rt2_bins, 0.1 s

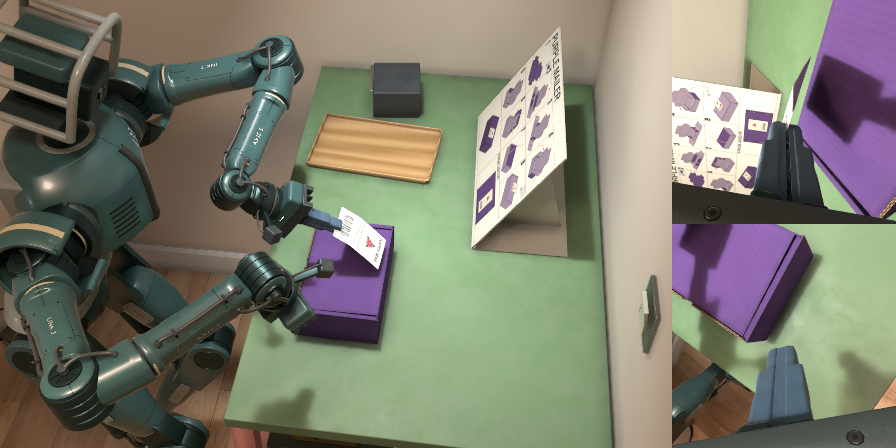R 472 -191 182, 17 43 -89, 66 -72 -22, 0. L 492 24 170, 84 19 -51, -53 5 -85, 0. Base. Camera 713 -1127 1391, -13 68 -72, 99 15 -3

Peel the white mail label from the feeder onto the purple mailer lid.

0 128 128 128 128 128 128 255 127 119 127 127 127 132 255 128 128 128
